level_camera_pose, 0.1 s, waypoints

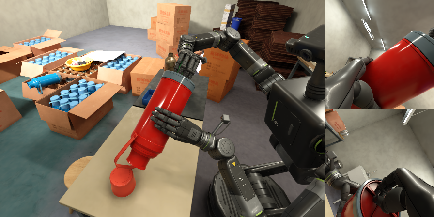R 87 269 513, -36 63 -69, 30 -62 -73, 0, tips 17 40 124, 20 56 126, 5 52 125, -13 47 121, -27 50 110. L 26 369 431, -74 9 66, 51 72 47, 96, tips -5 3 121, 21 -126 112, 4 -126 114, -13 -125 110, -28 -119 90. Camera 634, 2 62 79, 100 -4 0
R522567378464563431530438427000t500500500i500500500m500500500r500500500l500500500 L507592358426509566551572547096t500500500i500500500m500500500r500500500l500500500

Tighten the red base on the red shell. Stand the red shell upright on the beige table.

R522567378463562431520433429000t505543472i499472485m500486492r501496498l500501500 L506592358425509565550572548096t503466503i500508504m500505502r500506503l501502502
